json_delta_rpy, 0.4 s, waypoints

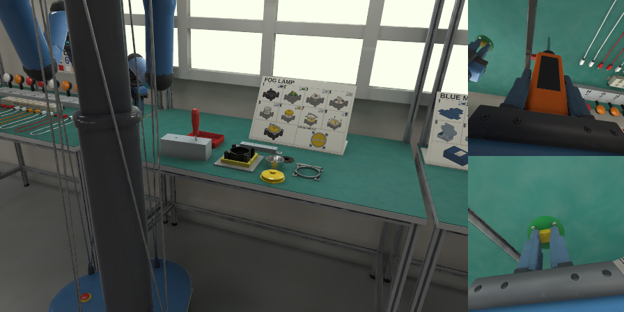R 442 -189 104, -1 0 -100, -95 -32 1, 17. L 529 23 310, 20 -19 -96, 71 70 1, 46. Base. Camera -1118 94 567, 82 -41 -40, -43 -90 3

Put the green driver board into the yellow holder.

{"right": {"position": {"x": -0.3, "y": -0.2, "z": 0.2}, "grip": 0.00}, "left": {"position": {"x": -0.4, "y": -0.3, "z": 1.2}, "grip": 0.39}, "base": {"forward": -3.9, "left": -8.1, "turn_left": -11.1}}
